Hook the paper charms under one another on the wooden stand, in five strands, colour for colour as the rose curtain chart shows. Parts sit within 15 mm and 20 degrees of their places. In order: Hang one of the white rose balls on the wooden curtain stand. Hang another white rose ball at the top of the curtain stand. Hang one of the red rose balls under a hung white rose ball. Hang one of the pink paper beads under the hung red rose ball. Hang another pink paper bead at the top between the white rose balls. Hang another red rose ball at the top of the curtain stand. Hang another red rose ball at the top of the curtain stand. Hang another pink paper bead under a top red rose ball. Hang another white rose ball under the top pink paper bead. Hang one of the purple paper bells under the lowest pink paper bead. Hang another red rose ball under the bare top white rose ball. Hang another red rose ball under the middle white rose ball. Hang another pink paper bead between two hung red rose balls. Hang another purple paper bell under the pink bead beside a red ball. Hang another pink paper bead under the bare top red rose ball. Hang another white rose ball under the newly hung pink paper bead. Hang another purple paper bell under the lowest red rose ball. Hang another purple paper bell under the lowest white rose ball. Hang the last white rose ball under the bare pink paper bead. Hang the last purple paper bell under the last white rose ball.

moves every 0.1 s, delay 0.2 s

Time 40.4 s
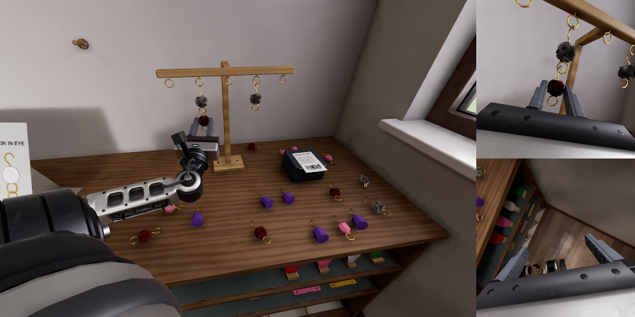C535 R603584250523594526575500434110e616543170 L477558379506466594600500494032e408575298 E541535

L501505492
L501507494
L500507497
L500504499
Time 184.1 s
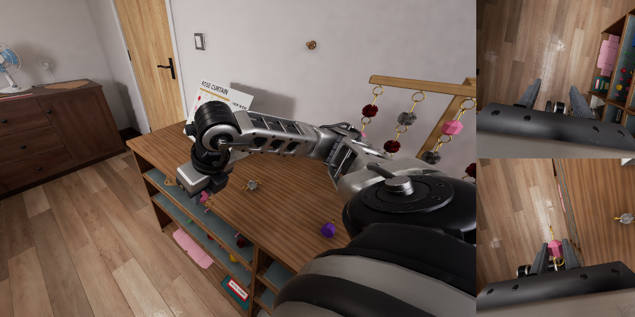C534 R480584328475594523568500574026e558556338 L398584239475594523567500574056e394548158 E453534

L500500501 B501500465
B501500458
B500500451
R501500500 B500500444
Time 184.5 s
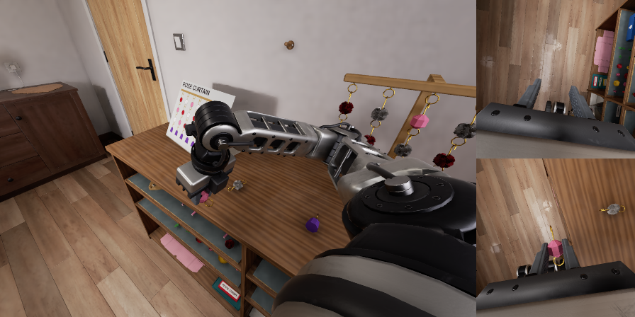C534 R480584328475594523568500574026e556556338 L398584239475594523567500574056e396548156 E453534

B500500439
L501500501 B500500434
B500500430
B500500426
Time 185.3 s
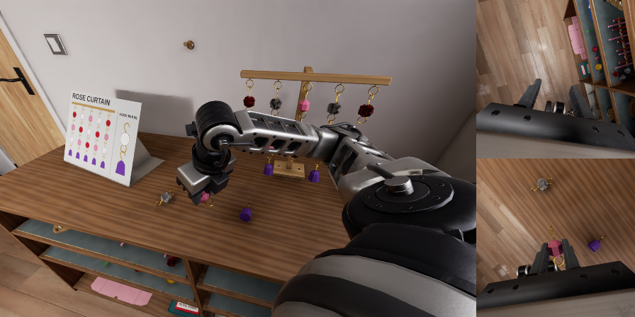C534 R480584328475594523568500574026e555556339 L399584239475594523567500574056e396548155 E453534

R501500500 B500500420
B500500421
R500500500 B500500424
B500500427
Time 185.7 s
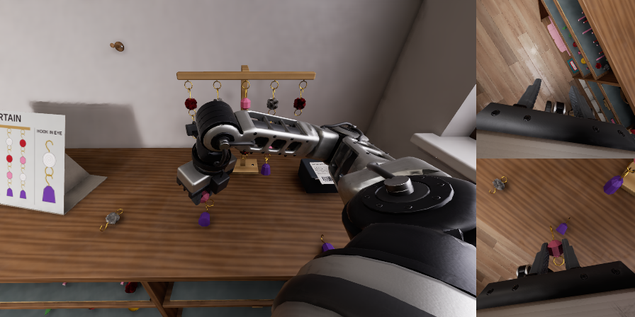C534 R480584328475594523568500574026e559555337 L399584239475594523567500574056e394548159 E453534

B500500430
B500500435
B500500440
B500500446
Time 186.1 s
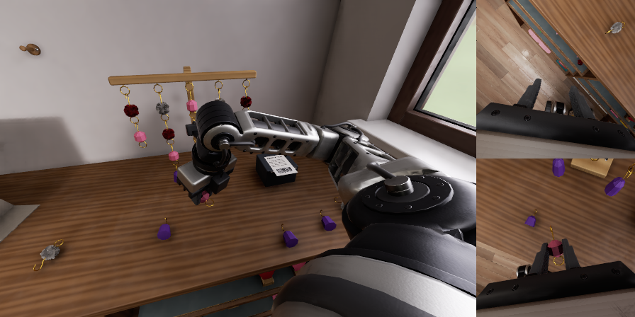C534 R480584328475594523568500574026e556556339 L399584239475594523567500574056e396548156 E453534

R499500500 B500500453
B500500460
L499500499 B500500467
B500500475
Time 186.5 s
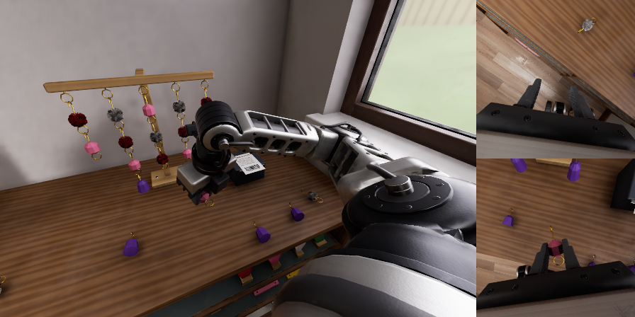C534 R480584328475594523568500574026e557556338 L399584239475594523567500574056e395548157 E453534

B500500483
R499500500 L500500499 B500500491
hold
hold
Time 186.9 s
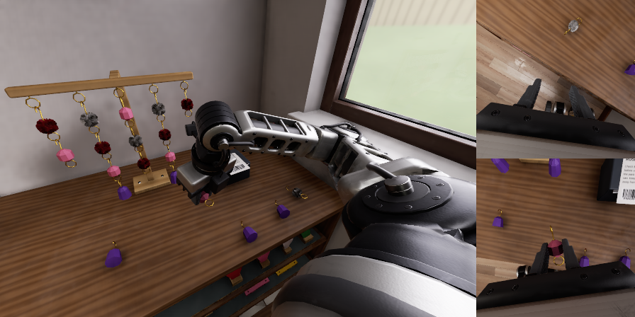C534 R480584328475594523568500574026e558556338 L399584239475594523567500574056e395548158 E453534

E502500
E519500
E549501
E579503
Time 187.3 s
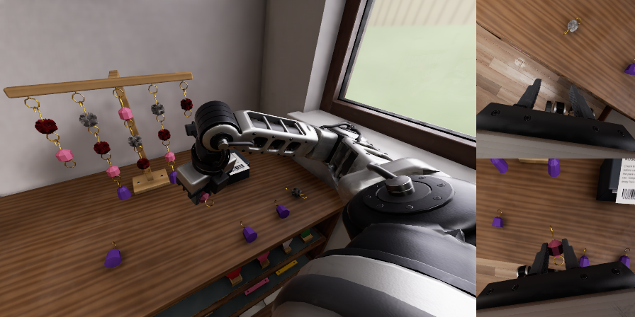C534 R482584328475594524569500572026e560556336 L399584241475594524569500573056e393548160 E454534

E596504
E592504
E567502
hold
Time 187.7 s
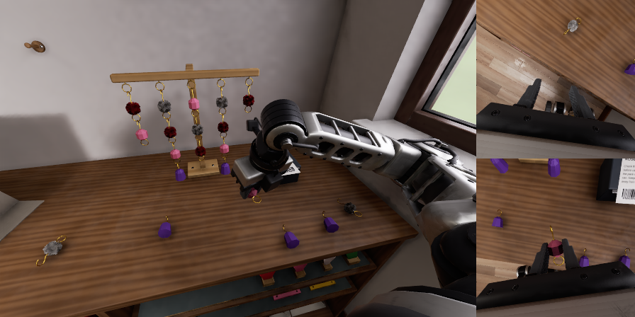C535 R520584329485594531590500543026e596555308 L411584277485594531590500543056e377547204 E475535

hold
hold
hold
hold
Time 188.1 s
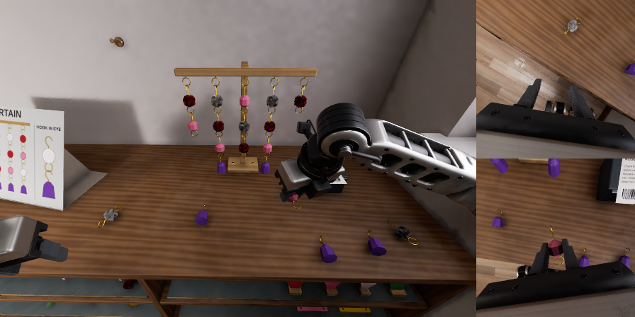C535 R532584326489594532595500531026e606555296 L418584288489594533595500532056e375547219 E482535

hold
R501499502
R505496512
R509491525502502501500
R512486539510504503500
R514482548519506505500
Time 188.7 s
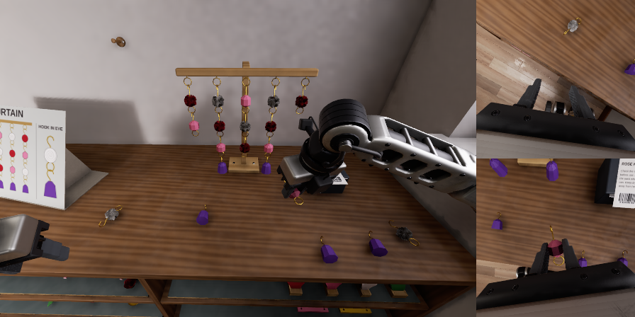C535 R534583329489594533595500530026e606555295 L418584288489594533595500531056e375547220 E482535

R513483546528508506500
R510484540534509507500
R506485530537508507500
R503486522535507506500
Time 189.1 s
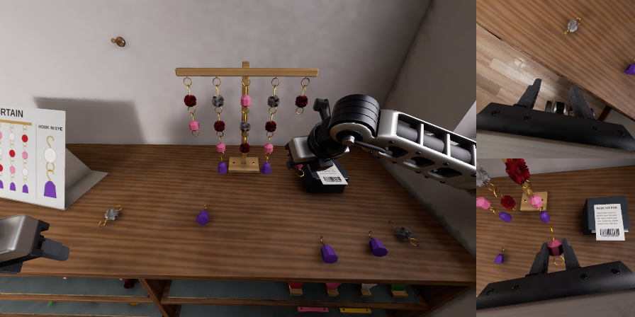C535 R540575351488573567598500518026e612552289 L418584288489594533595500531056e375547220 E482535

R500490512525504504500e506490495
R500496504511501501500e504482500
Re502490500
R501501500500500500500
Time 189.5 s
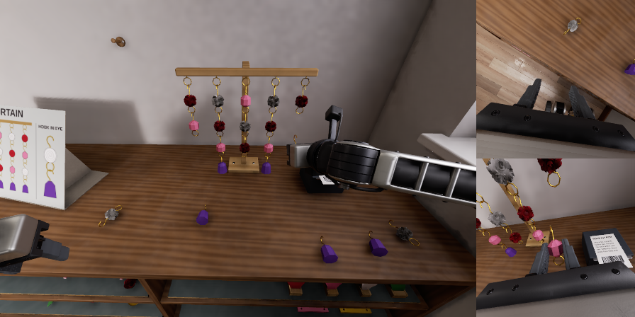C535 R541571357490543590599500512026e615549286 L418584288489594533595500531056e375547220 E482535

hold
hold
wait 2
R493506496497496499500
R485514492494491498500
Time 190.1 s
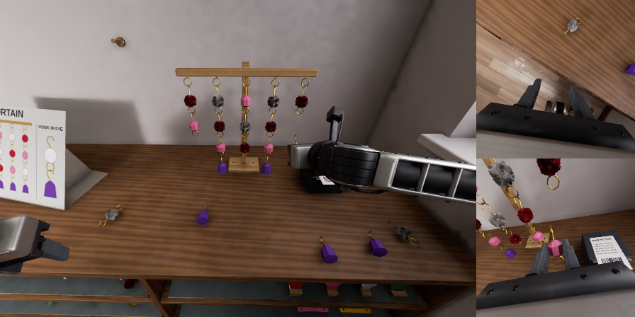C535 R541571357490543590599500512026e616548286 L418584288489594533595500531056e375547220 E482535

R477520487491486497500
R470524481489481497500
R464524475488477498500
R460522470488474500500
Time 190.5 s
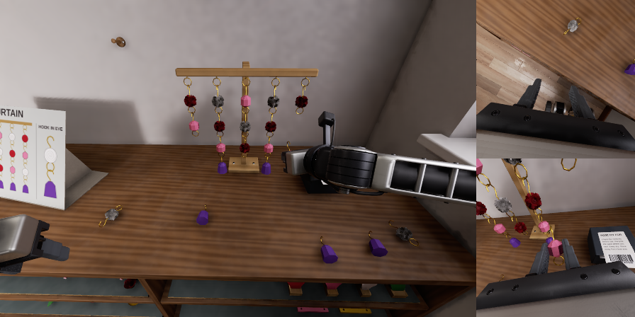C535 R533577353477552582596498528026e615550286 L418584288489594533595500531056e375547220 E482535

R459515466489472503500
R459507463491472506500
R460497462493472510500
R462488462495473513500e501495501
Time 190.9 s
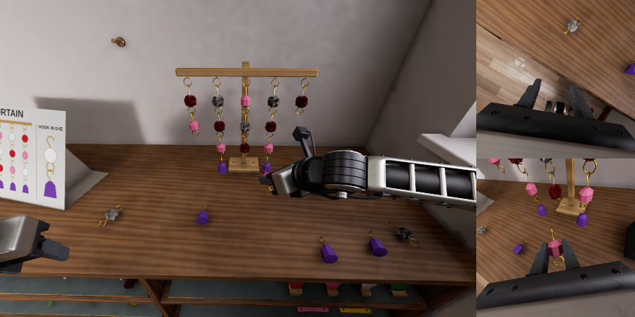C535 R518585341452563561581505559026e614551287 L418584288489594533595500531056e375547220 E482535

R464477463498474517500e501494501
R466467466500477522500e501496500
R472458479502485525500
R479452492505493527500
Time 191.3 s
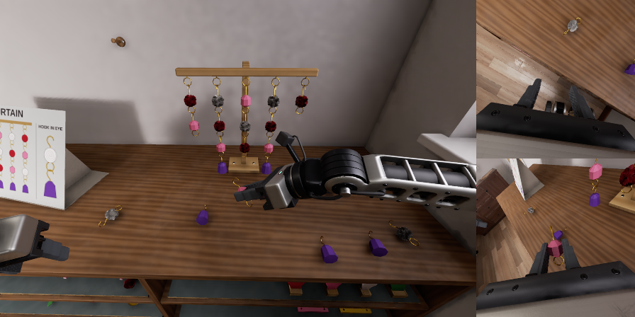C535 R499579322418551526543524587026e614549288 L418584288489594533595500531056e375547220 E482535

R486448500506498528500
R492445504506501529500
R499445504506502529500e500507496
R505445503507503529500e498512497
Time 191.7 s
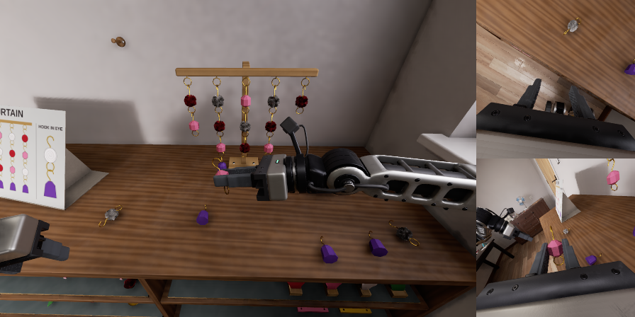C535 R491557319403512520523531592026e614550288 L418584288489594533595500531056e375547220 E482535

R510448503508503527500e500512496
R515453505510506524500e497509498
R518461509512510520500
R519469513512514515500
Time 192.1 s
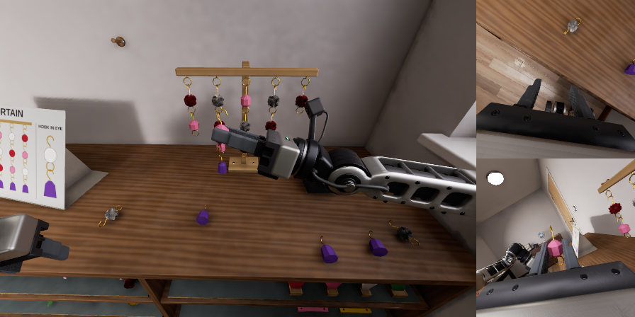C535 R493536321406474523515529594026e613553287 L418584288489594533595500531056e375547220 E482535

R517479514510515510500
R513487512507512506500
R507493507504507503500
hold
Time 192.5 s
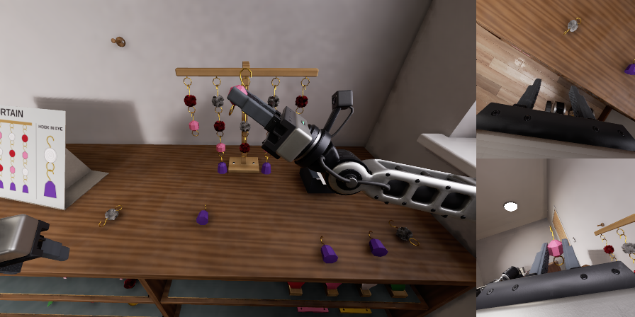C535 R501522326421449532527518595026e613557286 L418584288489594533595500531056e375547220 E482535

hold
hold
R504506505500504499500
R510513511500509497500
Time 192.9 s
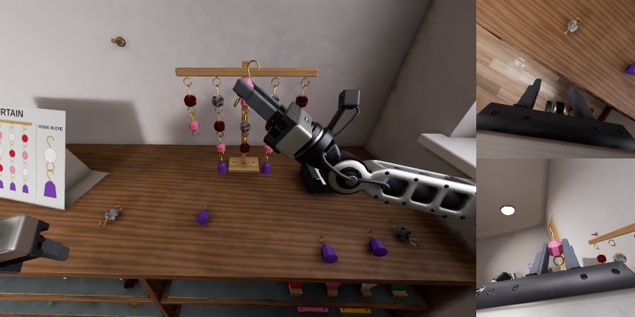C535 R503520327424445535533515593026e613557286 L418584288489594533595500531056e375547220 E482535

R518520518499516494500
R524527524498522492500
R529533530497527491500
R534538535496531490500
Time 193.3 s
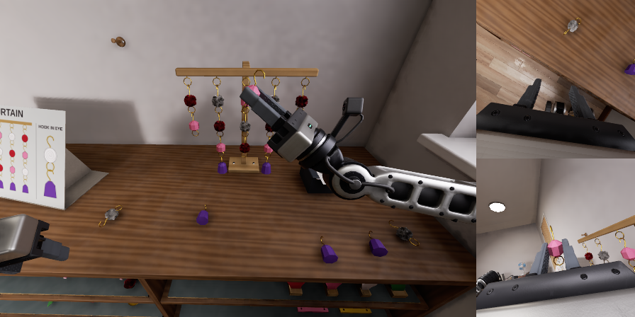C535 R509527333429450549550513586026e616554282 L418584288489594533595500531056e375547220 E482535

R537540536494532489500
R538540536493533490500
R538540535492533492500
R537539532491532493500
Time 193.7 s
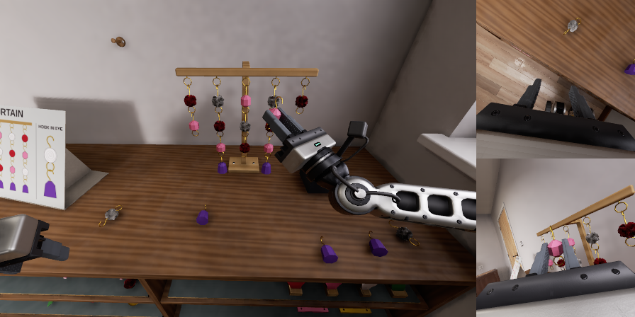C535 R522542346448463577581508558025e618554280 L418584288489594533595500531056e375547220 E482535

R533533526492528494500
R527527521493522496500e487515509
R519519515495516499500
R511511509497510500500
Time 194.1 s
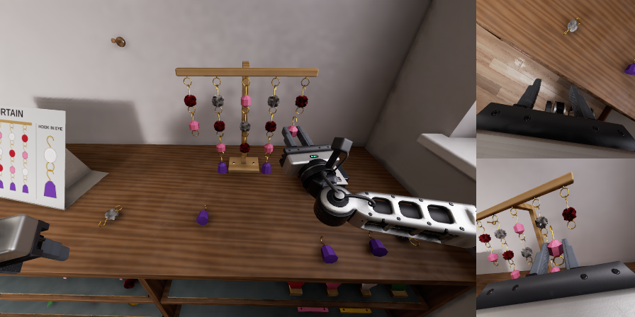C535 R539560361490479597599501511025e611564284 L418584288489594533595500531056e375547220 E482535

R505505504498505500500
hold
hold
hold
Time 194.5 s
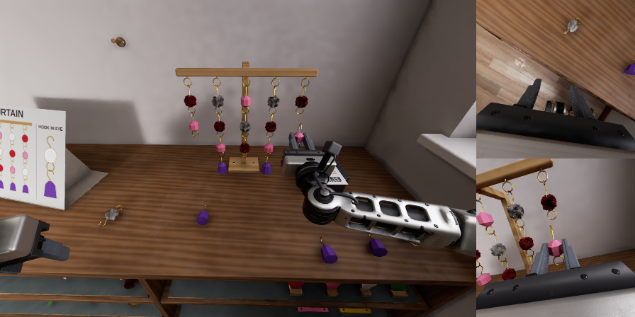C535 R543564365503483599600501497026e609567285 L418584288489594533595500531056e375547220 E482535

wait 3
R501500504
R502500509
R502499515
R501498520
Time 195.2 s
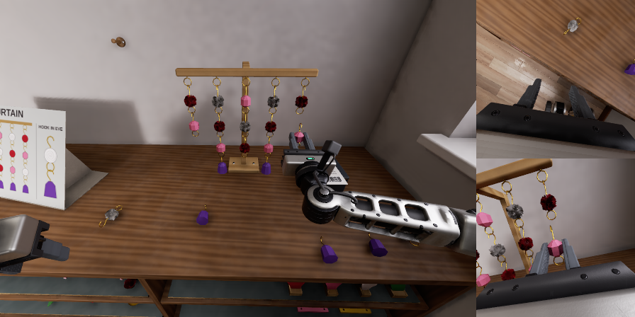C535 R544564366503483598600501497026e609567285 L418584288489594533595500531056e375547220 E482535

R500499522500499500500
R500499522
R500494518
R500490512
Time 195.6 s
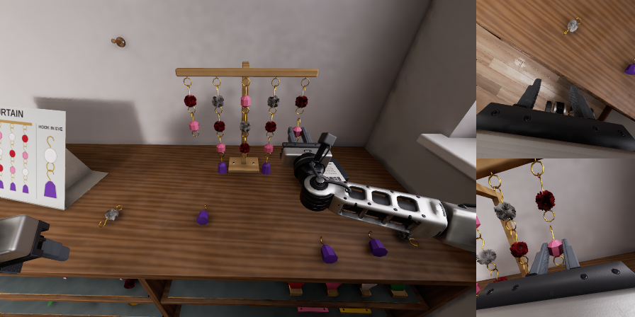C535 R544564375502483598600501498026e607568288 L418584288489594533595500531056e375547220 E482535

R500487506
R501487501
R501492496
R500498492
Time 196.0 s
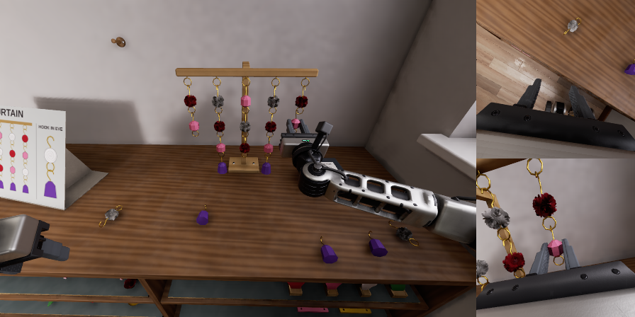C535 R544559380502483598600501498025e606566290 L418584288489594533595500531056e375547220 E482535

R500503491
R500505492
R500506495
R500507498
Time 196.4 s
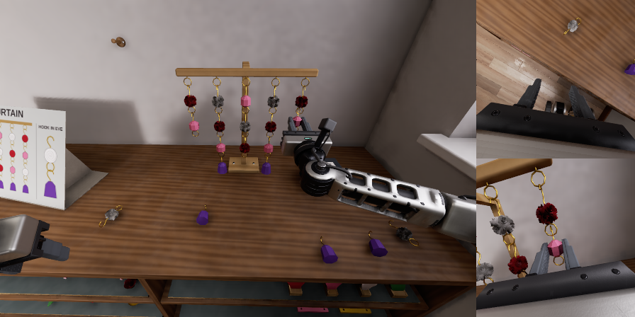C535 R544559376502483599600501498025e607566288 L418584288489594533595500531056e375547220 E482535

R500505499
hold
hold
hold
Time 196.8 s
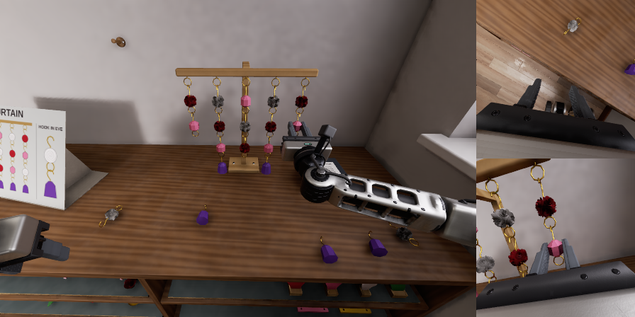C535 R544561375502483598600501498025e607567288 L418584288489594533595500531056e375547220 E482535

hold
R500500500500500500530
hold
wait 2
R500501493
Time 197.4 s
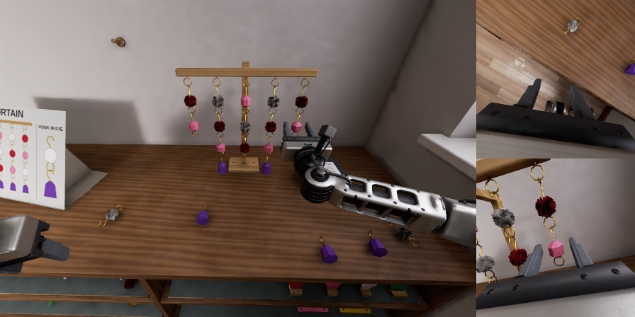C535 R544561375502483598600501498056e607567288 L418584288489594533595500531056e375547220 E482535

R500503481
R503507468498500500500
R507512460493499499500
R516518462484497498500
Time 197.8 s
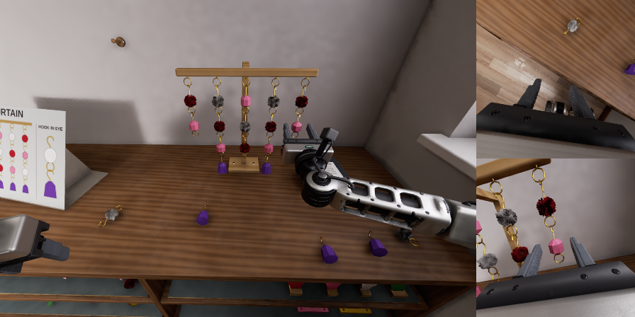C535 R544561371502483598600501498055e608566286 L418584288489594533595500531056e375547220 E482535

R529525469473495497500
R538530473465494495500
R542532472463495493500
R544532470463496492500e505416461
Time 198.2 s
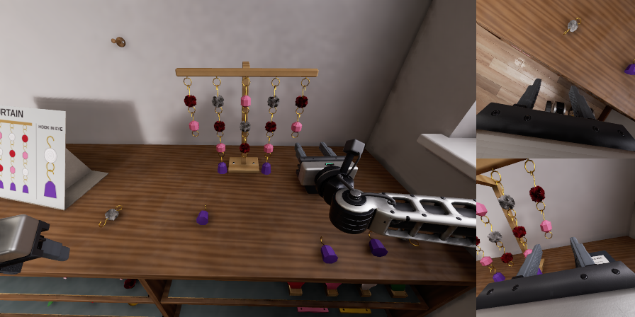C535 R552569355497507600600498503055e620550277 L418584288490594533595500531056e375547220 E482535

R546532469462496492500
R546529469464497492500
R544527471468498491500
R541524474471498491500e458441518
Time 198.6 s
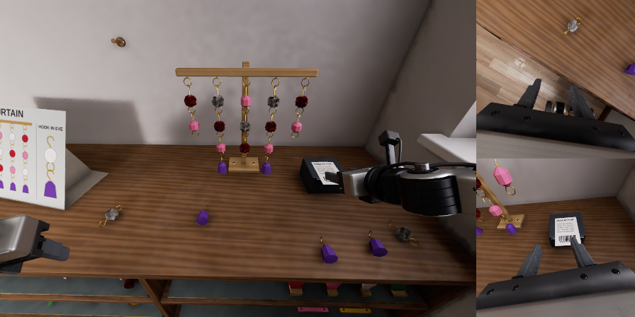C535 R571584342495560580599491514055e623513261 L418584288489594533595500531056e375547220 E482535

R532518481478498493500e461458524
R523513487484499495500e469475524
R521512488486500495500e470482525
R521511488487500495500e467485528
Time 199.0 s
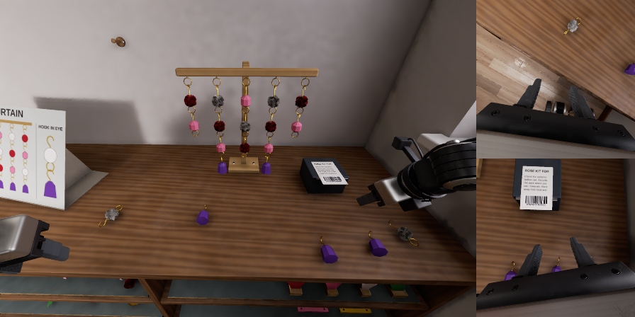C535 R589594331502588548596486522055e608488266 L419584288489594533595500531056e375547220 E482535

R522511488488500494500e477493523
R529514486485500493500e508511507
R535517482481500492500e532525494
R528515484484499494500e530526493
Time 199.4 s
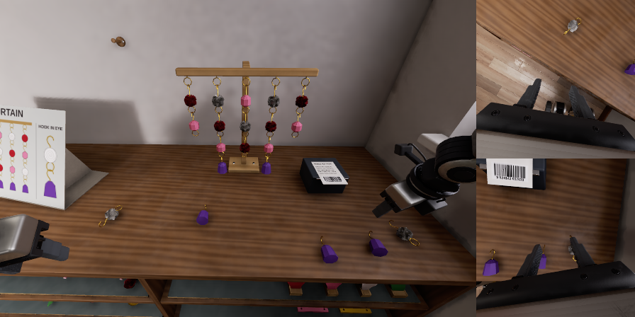C535 R598599326509595530595483526055e596483276 L419584288489594533595500531056e375547220 E482535

R519509490489500495500e519519496
R509504495e509510499
R503501499499500499500
hold
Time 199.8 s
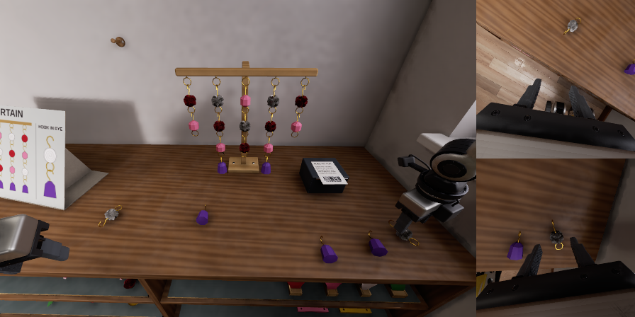C535 R611605320519598507593480530055e608493274 L419584288490594533595500531056e375547220 E482535

R500500499
hold
R500500500
hold
